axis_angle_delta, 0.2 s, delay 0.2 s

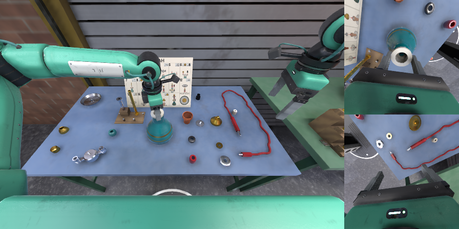R 420 -356 280, 0 0 -100, 94 -34 0, 110. L 480 65 169, 0 -2 -100, -97 -25 0, 56. Base. Head 0 48. Camera 133 -2 544, 67 0 -75, 0 -100 0

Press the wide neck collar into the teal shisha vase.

right position: 0.0 0.0 0.1; rotation: -0.85 -0.53 -0.04 0.1
left position: 0.0 0.0 0.0; rotation: 0.43 0.81 0.39 0.1; gripper: 7.4
base: 0.0 0.0 0.0
